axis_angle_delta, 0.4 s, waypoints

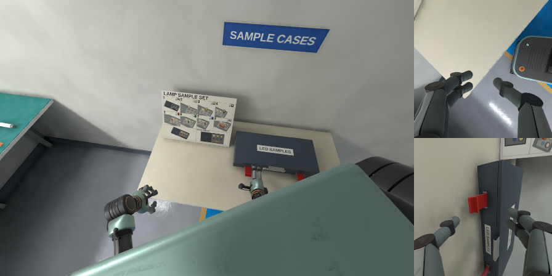R 310 -351 69, 68 -39 -62, 55 -30 78, 84, tips 0 -51 146, 12 50 147, -12 49 147. L 370 153 102, 29 -22 -93, -95 -13 -27, 36, tips 0 27 145, 12 -26 147, -12 -26 147. Base. Head -20 57. Camera 116 -24 887, 51 -19 -84, -34 -94 0

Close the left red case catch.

right position: 1.4 1.6 -0.1; rotation: 0.52 -0.26 0.82 1.4; gripper: 8.4; thumb: 0.0 0.0 0.0; index: 0.0 0.0 0.0; middle: 0.0 0.0 0.0
left position: 0.0 0.0 0.0; gripper: 3.6; thumb: 0.0 0.0 0.0; index: 0.0 0.0 0.0; middle: 0.0 0.0 0.0
base: 0.0 0.0 0.0
